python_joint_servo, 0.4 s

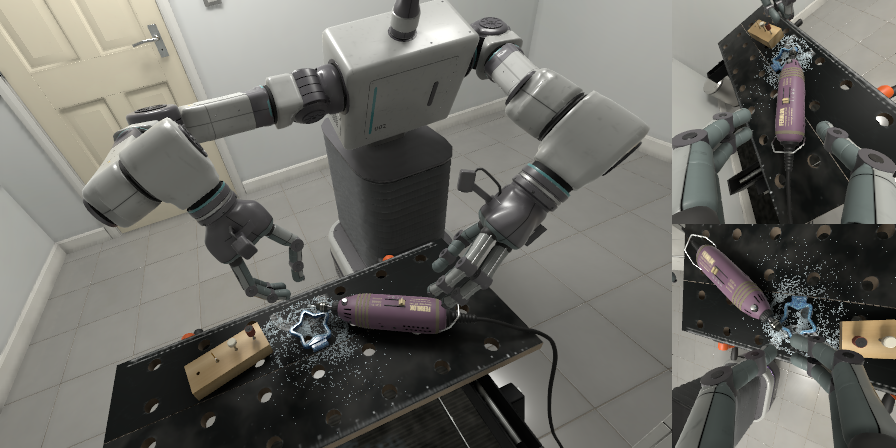R joints -18 97 53 90 -67 85 -95, 621 -448 86, 20 33 -92, 23 -93 -29, 14, tips 0 -16 145, 12 15 147, -12 15 147. L joints 101 -11 -49 60 81 -80 21, 726 -247 93, -9 -72 -68, -79 47 -40, 72, tips 0 45 146, 12 -44 146, -12 -44 146. Torso joints 49. Camera 988 -438 466, -76 17 -63, 34 93 -16
right.servo_j([-0.320, 1.691, 0.930, 1.579, -1.167, 1.483, -1.660])
right.gripper.move(0.014)
right.move_thumb(0.000, -0.016, 0.145)
right.move_index(0.012, 0.015, 0.147)
right.move_middle(-0.012, 0.015, 0.147)
left.servo_j([1.768, -0.184, -0.855, 1.056, 1.418, -1.394, 0.363])
left.gripper.move(0.072)
left.move_thumb(0.000, 0.045, 0.146)
left.move_index(0.012, -0.044, 0.146)
left.move_middle(-0.012, -0.044, 0.146)
torso.move(0.049)

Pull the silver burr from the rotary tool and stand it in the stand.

right.servo_j([-0.324, 1.658, 0.914, 1.624, -1.195, 1.454, -1.634])
left.servo_j([1.721, -0.235, -0.884, 0.999, 1.393, -1.339, 0.310])
left.gripper.move(0.049)
left.move_thumb(0.000, 0.029, 0.143)
left.move_index(0.012, -0.030, 0.145)
left.move_middle(-0.012, -0.030, 0.145)
